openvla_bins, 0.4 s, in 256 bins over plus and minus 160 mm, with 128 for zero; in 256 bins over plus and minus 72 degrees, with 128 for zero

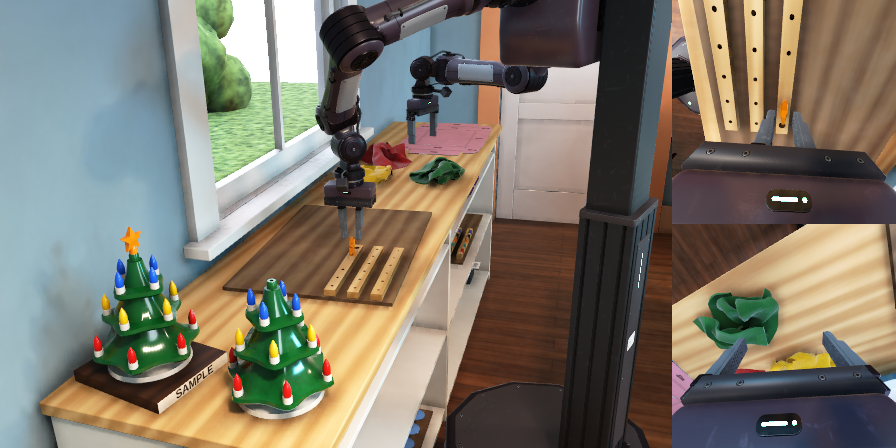R 271 -274 2010, 4 94 35, -64 30 -71, 110. L 36 22 1495, 4 94 35, -96 -6 28, 24. Base. Camera 626, -4 -94 -35

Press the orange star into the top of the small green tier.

128 128 128 128 128 128 255 129 153 137 129 128 128 1 128 128 128
